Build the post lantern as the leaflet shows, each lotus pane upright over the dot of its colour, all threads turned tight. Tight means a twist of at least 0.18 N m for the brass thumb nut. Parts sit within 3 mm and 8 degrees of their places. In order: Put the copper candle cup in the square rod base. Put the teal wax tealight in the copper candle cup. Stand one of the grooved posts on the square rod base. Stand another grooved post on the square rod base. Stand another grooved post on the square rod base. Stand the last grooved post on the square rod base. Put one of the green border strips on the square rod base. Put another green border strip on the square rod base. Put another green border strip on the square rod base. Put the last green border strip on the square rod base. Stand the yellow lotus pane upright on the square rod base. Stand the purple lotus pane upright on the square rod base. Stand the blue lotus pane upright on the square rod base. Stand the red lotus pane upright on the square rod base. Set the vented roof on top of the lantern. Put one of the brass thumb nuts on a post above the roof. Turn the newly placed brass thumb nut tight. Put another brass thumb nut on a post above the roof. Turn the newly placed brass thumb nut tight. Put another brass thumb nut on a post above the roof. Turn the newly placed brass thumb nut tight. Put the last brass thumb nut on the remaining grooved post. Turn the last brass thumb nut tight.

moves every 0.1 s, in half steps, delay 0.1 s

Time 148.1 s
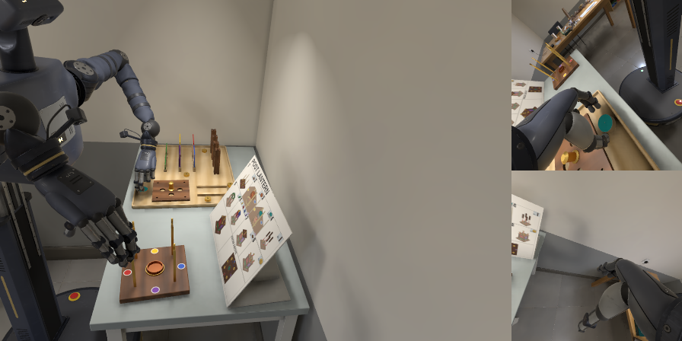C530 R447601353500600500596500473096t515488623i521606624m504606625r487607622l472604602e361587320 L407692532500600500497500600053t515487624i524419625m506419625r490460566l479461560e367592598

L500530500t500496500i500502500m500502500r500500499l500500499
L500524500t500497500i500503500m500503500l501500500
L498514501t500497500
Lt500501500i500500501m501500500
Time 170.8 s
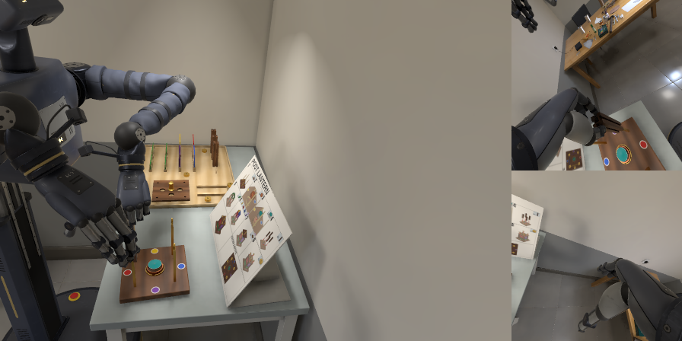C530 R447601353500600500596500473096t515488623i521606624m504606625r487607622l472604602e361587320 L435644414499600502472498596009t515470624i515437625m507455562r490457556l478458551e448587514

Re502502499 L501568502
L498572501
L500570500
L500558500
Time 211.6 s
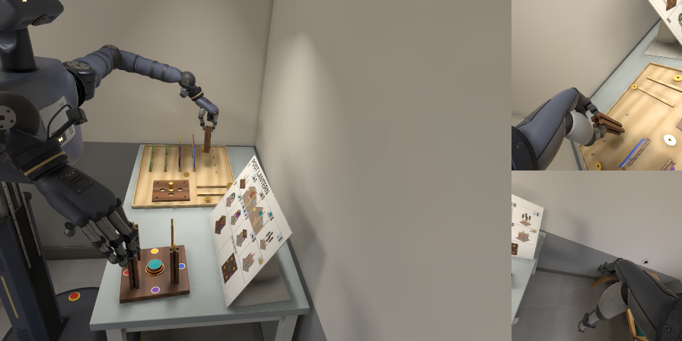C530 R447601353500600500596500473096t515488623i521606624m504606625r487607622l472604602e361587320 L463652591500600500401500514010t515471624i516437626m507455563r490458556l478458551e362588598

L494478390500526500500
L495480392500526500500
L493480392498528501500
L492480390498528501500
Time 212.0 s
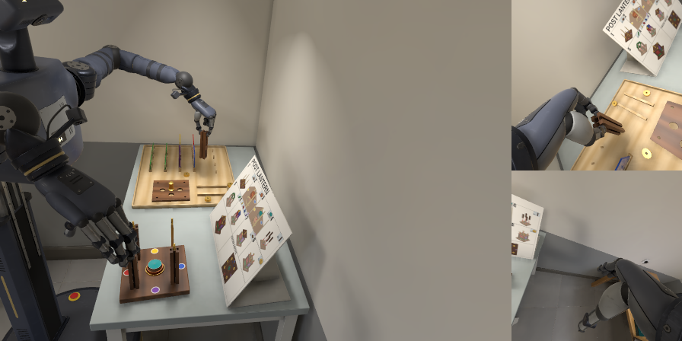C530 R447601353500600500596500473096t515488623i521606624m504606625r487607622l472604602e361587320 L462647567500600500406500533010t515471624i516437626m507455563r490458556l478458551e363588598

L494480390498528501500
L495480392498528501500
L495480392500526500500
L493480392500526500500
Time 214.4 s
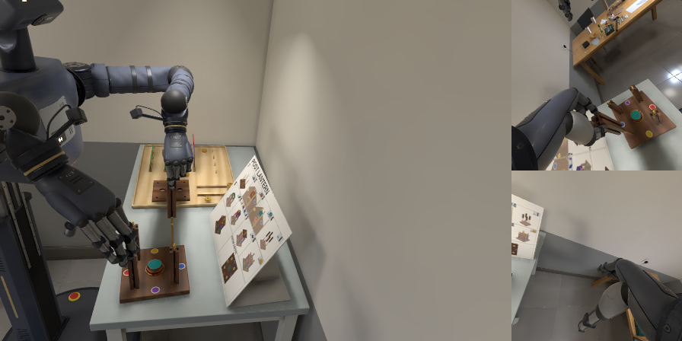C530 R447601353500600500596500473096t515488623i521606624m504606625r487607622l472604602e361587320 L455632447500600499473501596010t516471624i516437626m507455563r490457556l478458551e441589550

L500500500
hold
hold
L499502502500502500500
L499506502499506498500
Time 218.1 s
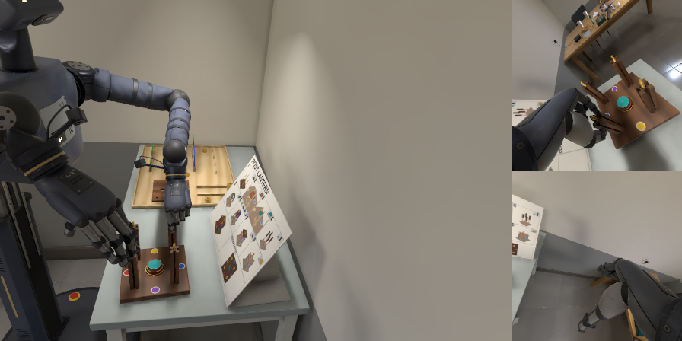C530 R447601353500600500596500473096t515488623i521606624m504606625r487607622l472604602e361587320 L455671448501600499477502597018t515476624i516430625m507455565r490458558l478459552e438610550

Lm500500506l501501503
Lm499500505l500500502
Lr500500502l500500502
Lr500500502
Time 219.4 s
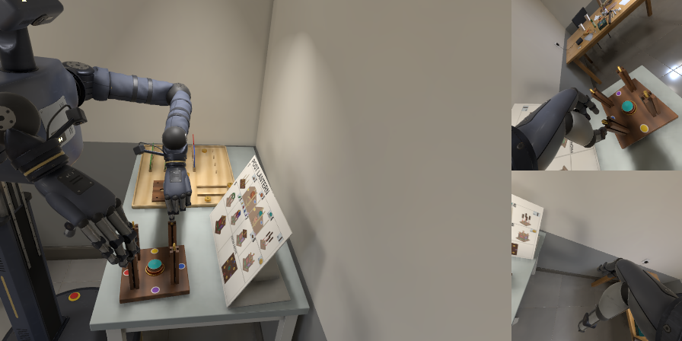C530 R447601353500600500596500473096t515488623i521606624m504606625r487607622l472604602e361587320 L454658448502600498478502598015t515474624i515430625m506457574r490460566l479461560e439605551

L479488580500520500500i500503500
L476496599501524502500i500503500
L474502606501528502500i500503500
L472506606502530501500t500501500i500499500
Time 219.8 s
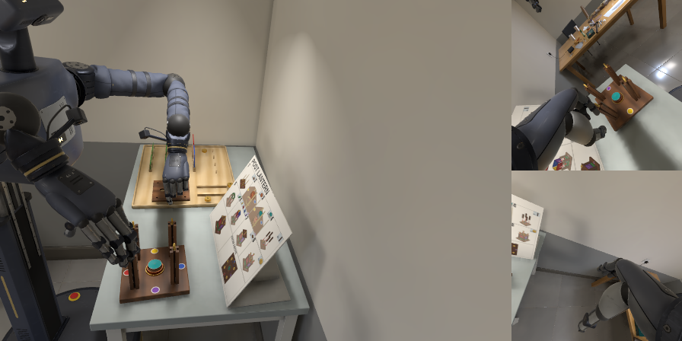C530 R447601353500600500596500473096t515488623i521606624m504606625r487607622l472604602e361587320 L450656466501600498493502600012t515471624i515433625m506457574r490460566l479461560e431601565

L471510605502532501500t500496499i500503499m500500499r500500499l500500499
L473512604501532502500t500499500i500502500m500500501r500501500l500501500
L474512606501532502500t500498500m501500500r500500499e430490555
L472512606502534501500t500494499i500507499m500500498r500500498l500500498
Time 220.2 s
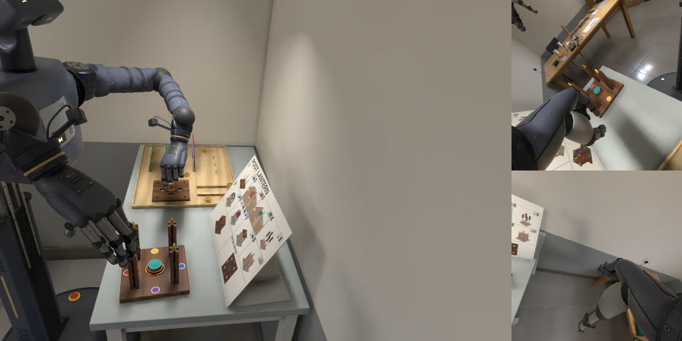C530 R447601353500600500596500473096t515488623i521606624m504606625r487607622l472604602e361587320 L444658489501600498517501599009t515470624i516435625m506457574r490460566l479461559e415600581

L472512606502536501500t499501500i499501500m500499500r500499500l500499500
L472514606502536501500t500498500i500502500
L474514606502534501500t500504501i500497501m500500502r500500502l500500501
L474514606501534502500
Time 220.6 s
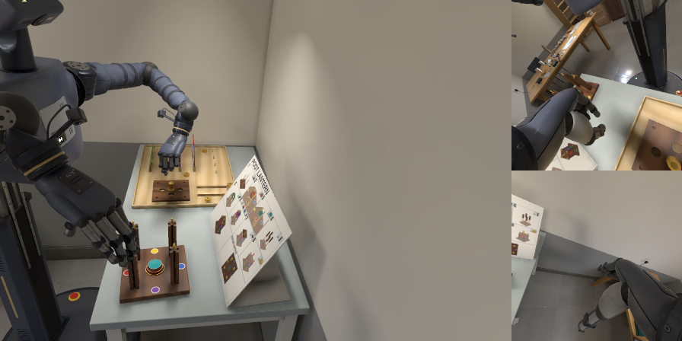C530 R447601353500600500596500473096t515488623i521606624m504606625r487607622l472604602e361587320 L437660512501600499541500591006t515468624i515437625m506456574r490459565l478460559e401598590

L474514606501536502500
L472514606502536501500
L472514606502536501500
L474516608502536501500
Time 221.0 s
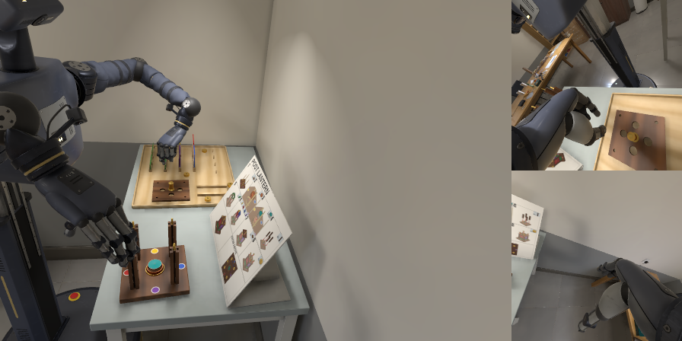C530 R447601353500600500596500473096t515488623i521606624m504606625r487607622l472604602e361587320 L432663535501600499563501577009t515470624i516436625m506457574r490460566l478461559e389596594

L474518608504536501500
L474520606504534501500
L474520606502534501500
L472522606502534501500
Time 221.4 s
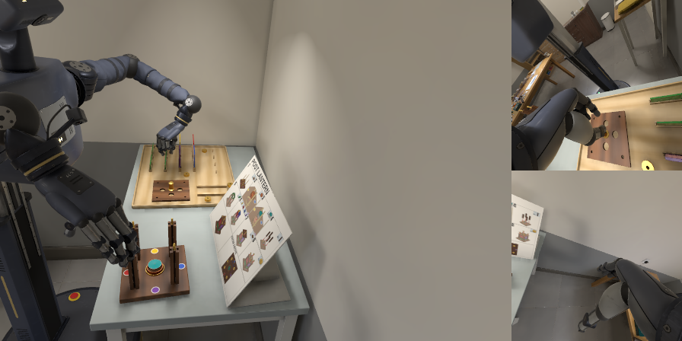C530 R447601353500600500596500473096t515488623i521606624m504606625r487607622l472604602e361587320 L426666555501600499579500561009t515470624i516436625m506457574r490460566l478461559e381594596

L471528605502532501500
L473534602502532499500
L474544600502530499500
L478552592502528501500
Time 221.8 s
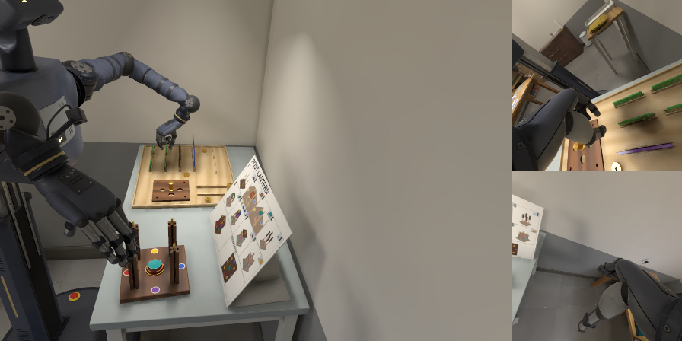C530 R447601353500600500596500473096t515488623i521606624m504606625r487607622l472604602e361587320 L420673579501600499593500538009t515470624i516436625m506457574r490460566l478461559e375593597

L484558572504524501500
L488558551504520499500
L492548527502514499500
L497534511502508499500
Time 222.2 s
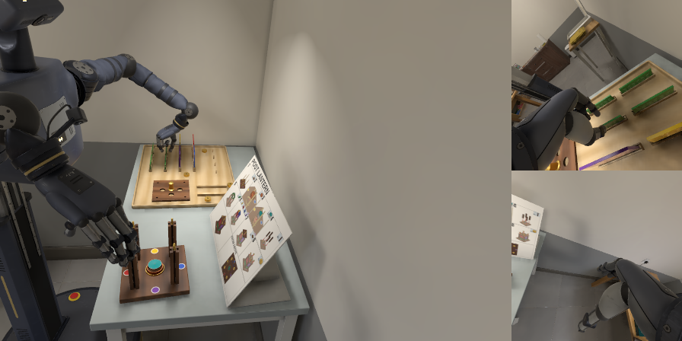C530 R447601353500600500596500473096t515488623i521606624m504606625r487607622l472604602e361587320 L416685593501600500598500522009t515470624i516436625m506457574r490460566l478461559e376595597

L499518502502504499500
L500506500
hold
hold
L498512499501500502500
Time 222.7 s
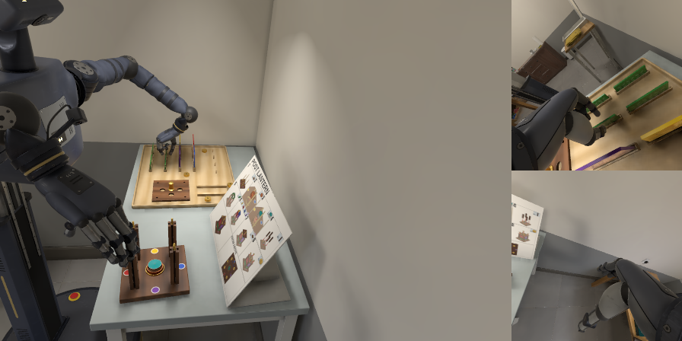C530 R447601353500600500596500473096t515488623i521606624m504606625r487607622l472604602e361587320 L416688594501600500598499519009t515470624i516436625m506457574r490460566l478461559e378596597

L495524497
L495528497
L498526499t500497500i500503500
L500522500t500496499i500504499m500500499r500500499
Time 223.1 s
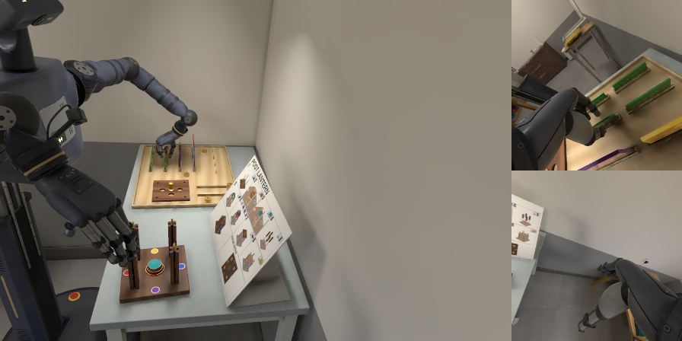C530 R447601353500600500596500473096t515488623i521606624m504606625r487607622l472604602e361587320 L415692593500600501598500519009t515470624i516436625m506457574r490460566l478461559e379598596

L500516500t500498500i500503500m500499500r500500499
L500508500t500497499i500503499m500500499
Lt500500501i500500501m500500501r500500501
L500500500t500497499i500503499m500500499r500500499
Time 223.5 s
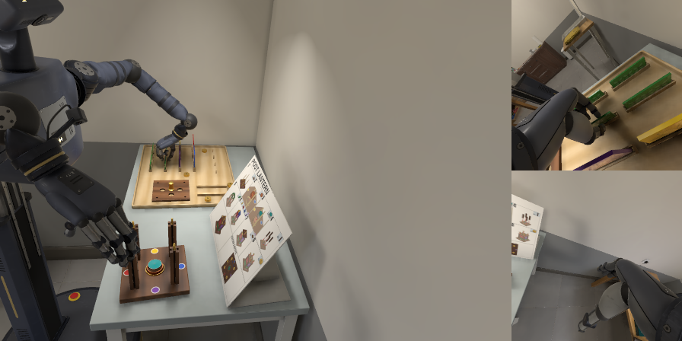C530 R447601353500600500596500473096t515488623i521606624m504606625r487607622l472604602e361587320 L415696593500600501598500519005t515467624i516439625m506456574r490460566l478461559e381599596

Lt500499501i500501501m500500501r500500501
Lt499496500i500504500
Lr500500501
Lt500495500i501506500
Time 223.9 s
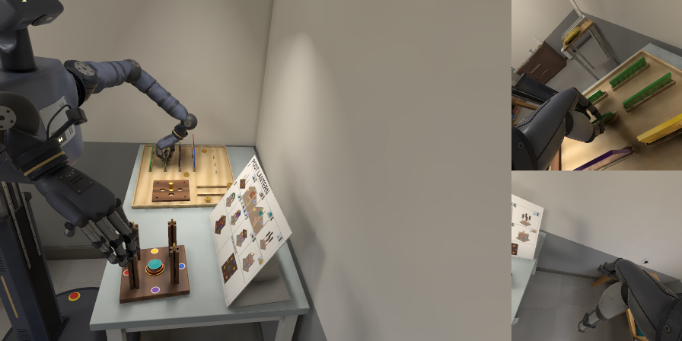C530 R447601353500600500596500473096t515488623i521606624m504606625r487607622l472604602e361587320 L415696593500600501598500519002t515465624i516441626m506457574r490460566l478461559e381599596

Lt500496500
Lt500496500i500505500
Lt500498499i500503499m500500499
Lt501496499i501505498m500500497r500500498l501500499
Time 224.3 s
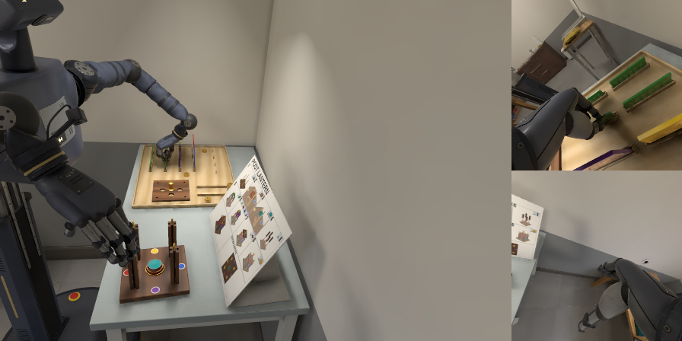C530 R447601353500600500596500473096t515488623i521606624m504606625r487607622l472604602e361587320 L415696593500600501598500519000t515461625i516445626m506457575r490460566l478461559e381599596

Lt501496498i501505497r500500497l501500497
Li501502498m500500497
Lm500500497r500500497
L500488500m500500497l500499498
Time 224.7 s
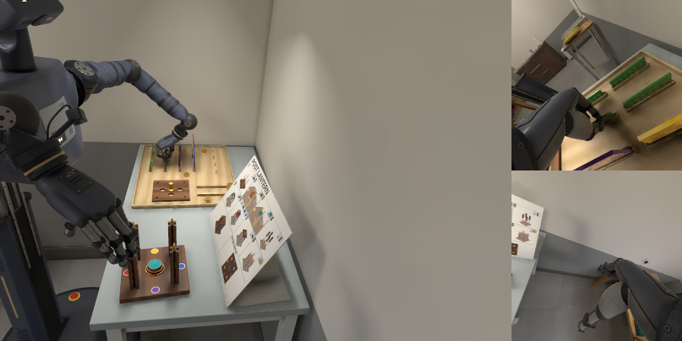C530 R447601353500600500596500473096t515488623i521606624m504606625r487607622l472604602e361587320 L415696593500600501598500519000t515461624i517446625m506456571r490460564l479461557e381599596

L500468500
L501450489500498500500i500505499r500499498
L504444468500492500500
L508446444500484500500
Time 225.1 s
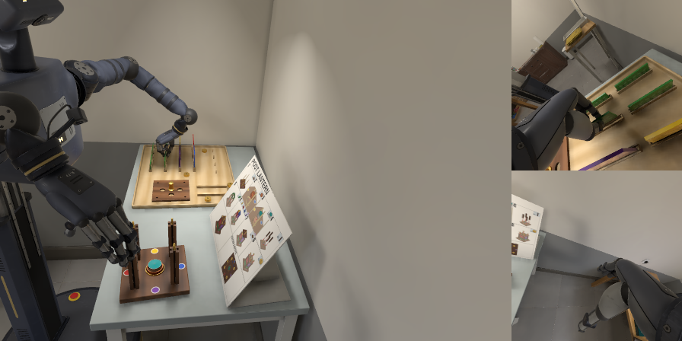C530 R447601353500600500596500473096t515488623i521606624m504606625r487607622l472604602e361587320 L416688592500600501598500521000t515461624i516445626m506456569r490459561l479460555e378597597

L514452420498480501500
L517460405498478501500
L517466398500476500500
L517468397500474500500
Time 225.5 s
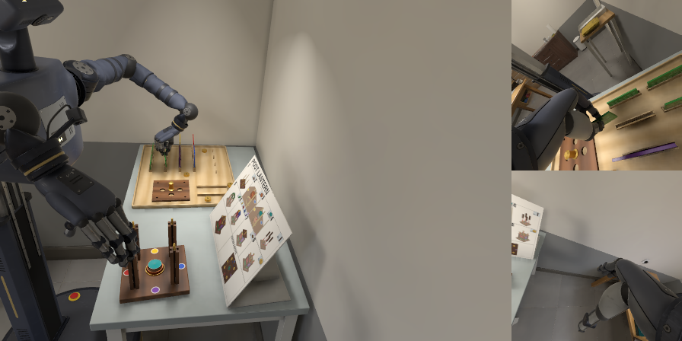C530 R447601353500600500596500473096t515488623i521606624m504606625r487607622l472604602e361587320 L419678574500600501594500535000t515461624i516446626m506456569r490459561l479460555e377595597

L517472397498472501500
L517474397498472501500
L517476397498472501500
L519476396498472501500e535504493
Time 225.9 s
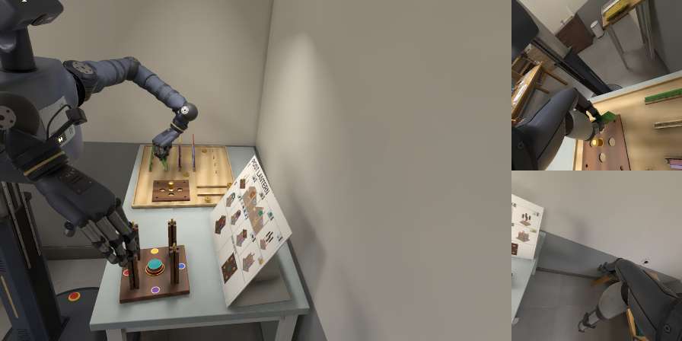C530 R447601353500600500596500473096t515488623i521606624m504606625r487607622l472604602e361587320 L422673554500600501586500551000t515461624i516446626m506456569r490459561l479460555e381597596

L519476396498470501500e539504490
L519476396500470500500e540512488
L516478395500470500500
L516478395498470499500
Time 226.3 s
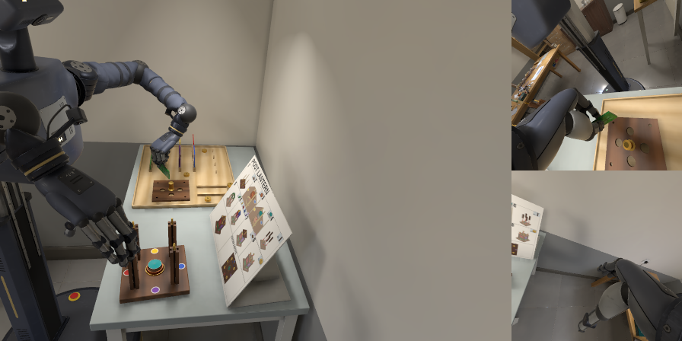C530 R447601353500600500596500473096t515488623i521606624m504606625r487607622l472604602e361587320 L426667529499600501571500570000t515461624i516446626m506456569r490459561l479460555e390599594

L516478395498470499500
L518478394499468498500
L519478396499468498500
L519478396498468499500e561510464
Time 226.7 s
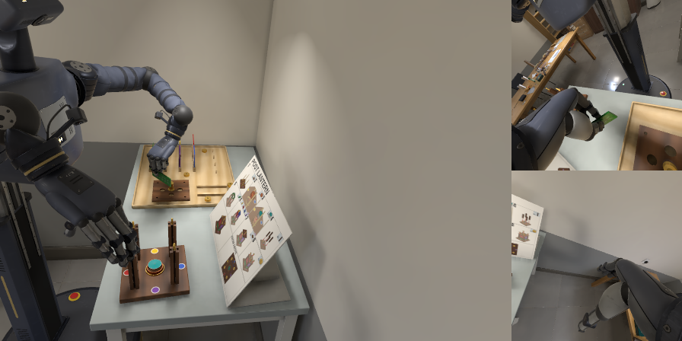C530 R447601353500600500596500473096t515488623i521606624m504606625r487607622l472604602e361587320 L430662506500600501553499585000t515461624i516446626m506456569r490459561l479460555e401603589

L518478394498470499500e566508458
L518480394499470498500e568510451
L518480394500470500500e570508445
L518480394498470501500t500497499i501505498m500500499
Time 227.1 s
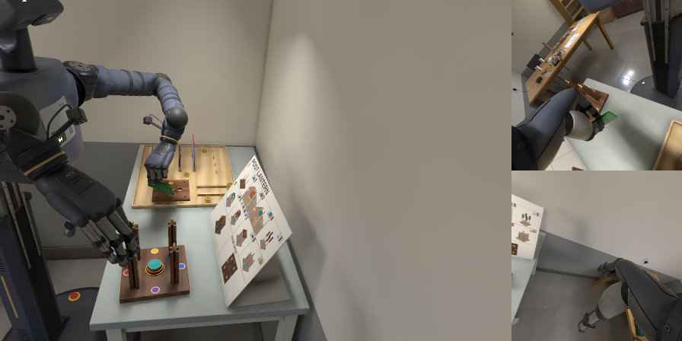C530 R447601353500600500596500473096t515488623i521606624m504606625r487607622l472604602e361587320 L434657483499600501532499595000t515461624i516446626m506456569r490459561l479460555e415605580

L518480394498470499500
L518480394499470498500
L518482394499470498500
L518484394499472498500
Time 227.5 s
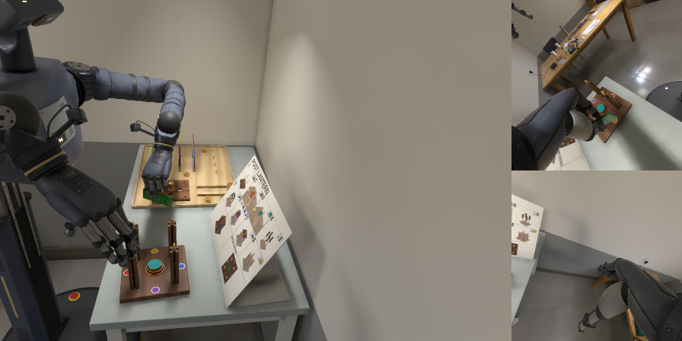C530 R447601353500600500596500473096t515488623i521606624m504606625r487607622l472604602e361587320 L437653460499600501511499599000t515462624i516446625m506456568r490459561l479460555e430606564

L518484394499474498500
L519488392499474498500e546494399
L519490392499474498500
L519496396499476496500
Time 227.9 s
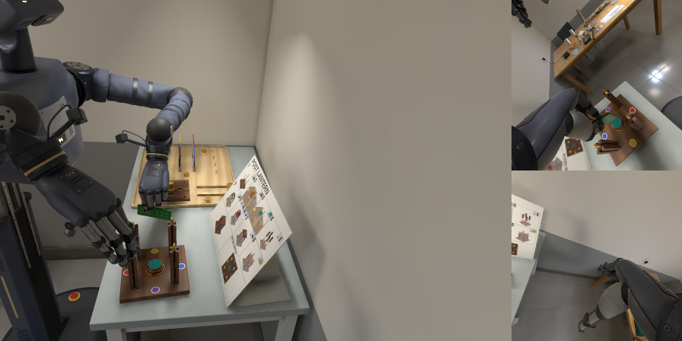C530 R447601353500600500596500473096t515488623i521606624m504606625r487607622l472604602e361587320 L441650437499600501491499600000t515462624i517446625m506456568r490459561l479460555e442606543

L516506401499478496500
L512522420499480498500
L510538450499486498500
L507542478499492498500
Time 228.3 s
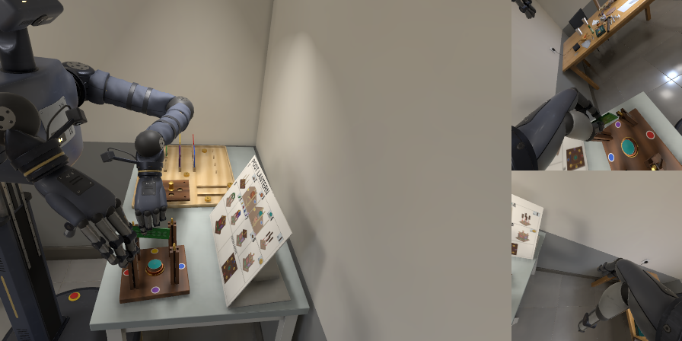C530 R447601353500600500596500473096t515488623i521606624m504606625r487607622l472604602e361587320 L444652418499600501476499597000t515462624i517446625m506456568r490459561l479460555e446607523

L504536493
L502526499
L501512502
hold
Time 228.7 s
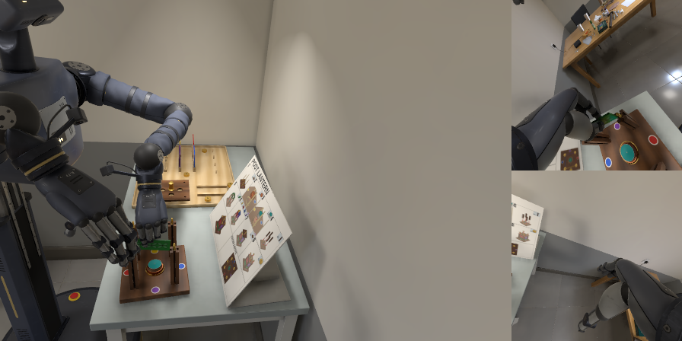C530 R447601353500600500596500473096t515488623i521606624m504606625r487607622l472604602e361587320 L444659416500600500474500597000t515462624i517446625m506456568r490459561l479460555e445612519

hold
hold
L500500500500494494500
L500502500503490487500
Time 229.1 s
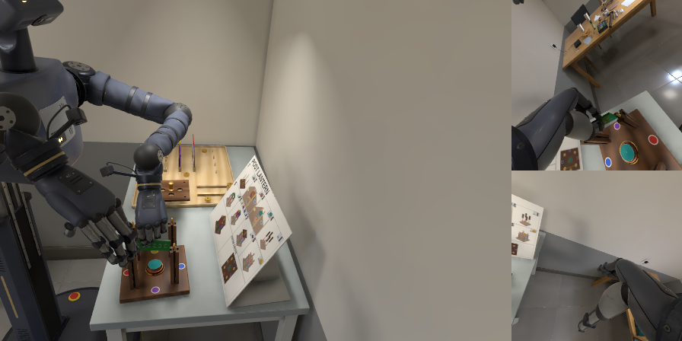C530 R447601353500600500596500473096t515488623i521606624m504606625r487607622l472604602e361587320 L444659416500600500473500596000t515462624i517446625m506456568r490459561l479460555e445612520

L498504501504488483500
L500504500506488482500
L500504500503492489500
L500504500502496493500
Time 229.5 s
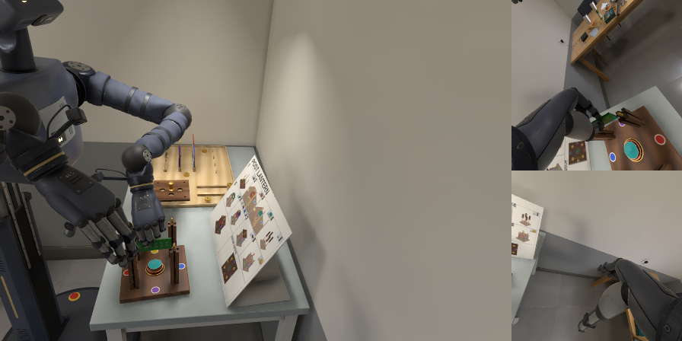C530 R447601353500600500596500473096t515488623i521606624m504606625r487607622l472604602e361587320 L445660416512599504465501594000t515462624i517446625m506456568r490459561l479460555e445612517

L496508501
L494508500e501496496
L496508499499500504500
L502508499498500509500
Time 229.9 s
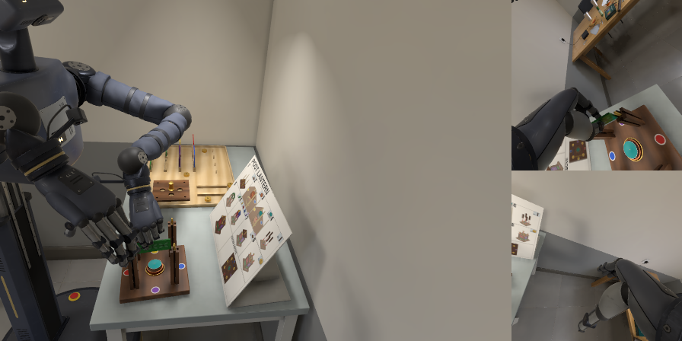C530 R447601353500600500596500473096t515488623i521606624m504606625r487607622l472604602e361587320 L444662416513599505464500593000t515462624i517446625m506456568r490459561l479460555e445613516

L504510501496500509500
L505510503498500507500
L502506501499500504500
hold
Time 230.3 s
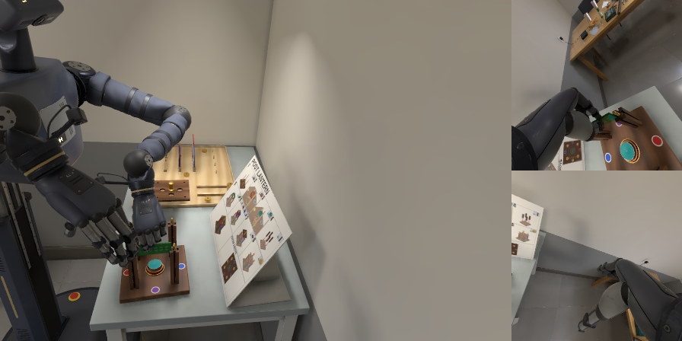C530 R447601353500600500596500473096t515488623i521606624m504606625r487607622l472604602e361587320 L445664416508600503464500593000t515462624i517446625m506456568r490459561l479460555e445614517

hold
hold
hold
L501518502499500502500
L501538502
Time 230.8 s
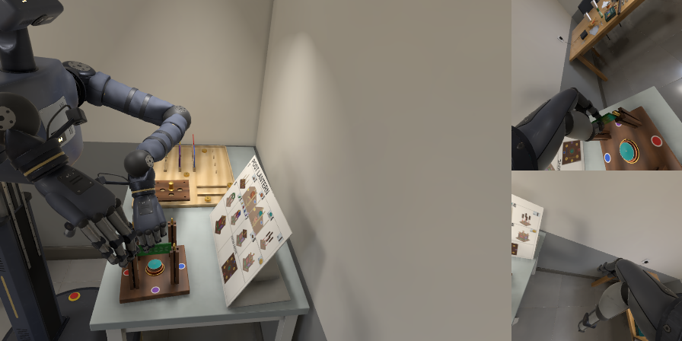C530 R447601353500600500596500473096t515488623i521606624m504606625r487607622l472604602e361587320 L445664416507600503464500593000t515462624i517446625m506456568r490459561l479460555e445614517

L500550500
L500552500
L498554501
L498556501
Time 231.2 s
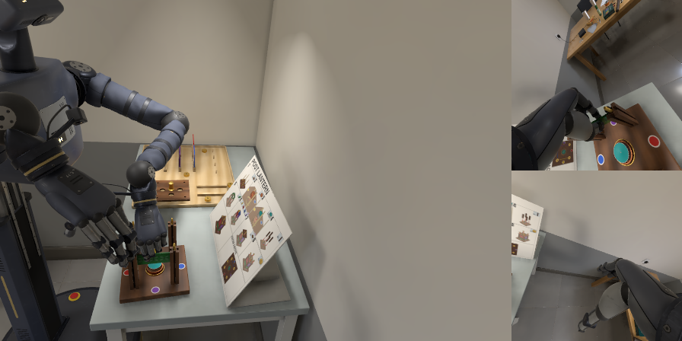C530 R447601353500600500596500473096t515488623i521606624m504606625r487607622l472604602e361587320 L445674416506600503464500593000t515462624i517446625m506456568r490459561l479460555e443620518

L498556501t501496499i500503499
L500554500
L500548500e491518498
L500538500
